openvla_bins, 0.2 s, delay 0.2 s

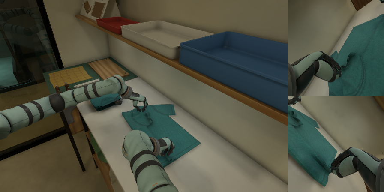R 82 224 644, 19 73 65, 82 -49 31, 0, tips 14 34 103, 17 45 104, 4 48 104. L -14 73 863, 14 80 58, -98 21 -6, 1, tips 13 -33 102, 18 -46 104, 3 -48 104. Base. Camera 609, -1 -82 -57

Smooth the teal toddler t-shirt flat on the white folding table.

126 138 133 128 128 128 26 128 128 128 128 128 128 128 128 128 126 137 134 128 128 128 23 127 139 132 129 120 130 128 123 129 128 128 128
